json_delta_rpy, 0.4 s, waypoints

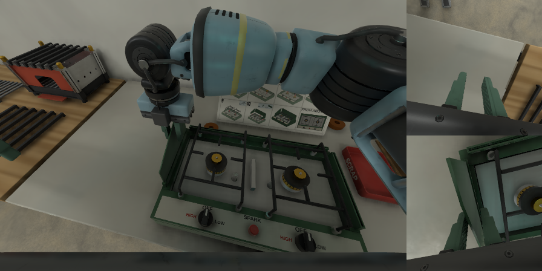R 460 78 1006, -1 -2 -100, -22 -98 2, 22. L 369 410 1057, 1 -1 -100, 21 98 0, 26. Base. Head 0 49. Camera 187 0 1320, 65 0 -76, 0 -100 0

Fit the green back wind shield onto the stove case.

{"right": {"position": {"x": 0.0, "y": 0.0, "z": 4.0}, "rotation": {"roll": -0.1, "pitch": 0.3, "yaw": -0.1}, "grip": 0.25}, "left": {"position": {"x": 1.1, "y": -0.9, "z": -0.7}, "rotation": {"roll": 0.0, "pitch": 0.1, "yaw": 0.0}}, "base": {"forward": 0.1, "left": -0.1, "turn_left": 0.0}, "head": {"pan": 0.1, "tilt": 0.0}}
